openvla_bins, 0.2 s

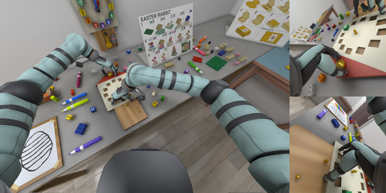R -119 29 504, -1 49 87, -98 16 -10, 61, tips 13 -11 102, 13 88 104, 5 37 62. L -212 -137 591, 0 54 84, -100 2 -2, 42, tips 13 -12 105, 20 -66 106, 6 -67 105. Base. Head 0 45. Camera 1236, 0 -50 -87

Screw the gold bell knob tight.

128 128 128 128 128 128 146 128 128 128 128 128 128 128 128 128 128 127 128 129 90 61 135 128 128 128 128 128 128 128 128 128 128 128 128 128 128
